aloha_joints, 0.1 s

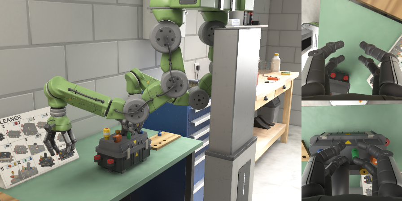R joints -36 -17 42 89 121 147 66, 367 13 969, 3 2 -100, 0 100 2, 24, tips 18 -20 146, 18 20 147, -18 11 140, -18 -20 147. L joints 32 -12 54 69 124 143 -70, 419 410 978, 0 -1 -100, 95 31 0, 32, tips 18 24 146, 18 -24 147, -18 -24 147, -18 24 147. Torso joints 838. Base. Camera -581 1256 1480, 55 -80 -23, -83 -56 1
[0.557, -0.213, 0.934, 1.202, 2.167, 2.492, -1.223, 0.26, 0.018, 0.024, 0.146, 0.018, -0.024, 0.147, -0.018, -0.024, 0.147, -0.018, 0.024, 0.147, -0.625, -0.298, 0.739, 1.552, 2.105, 2.568, 1.157, 0.19, 0.018, -0.020, 0.146, 0.018, 0.020, 0.147, -0.018, 0.011, 0.140, -0.018, -0.020, 0.147, 0.838, 0.000, 0.000, 0.000]

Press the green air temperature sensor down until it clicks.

[0.558, -0.215, 0.941, 1.201, 2.163, 2.498, -1.228, 0.26, 0.018, 0.024, 0.146, 0.018, -0.024, 0.147, -0.018, -0.025, 0.147, -0.018, 0.025, 0.146, -0.602, -0.357, 0.873, 1.499, 1.998, 2.695, 1.038, 0.00, 0.018, 0.003, 0.135, 0.018, -0.013, 0.128, -0.018, -0.010, 0.132, -0.018, 0.014, 0.128, 0.837, 0.000, 0.000, 0.000]
